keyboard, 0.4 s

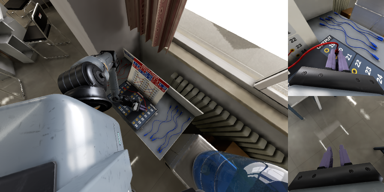R -430 925 -144, -51 86 -9, -29 -7 96, 24. L 9 863 207, 80 56 -21, -26 0 -97, 10. Base. Head 74 69. Camera 1745, 0 93 36, 100 0 0

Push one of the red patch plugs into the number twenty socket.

L> f6 x10
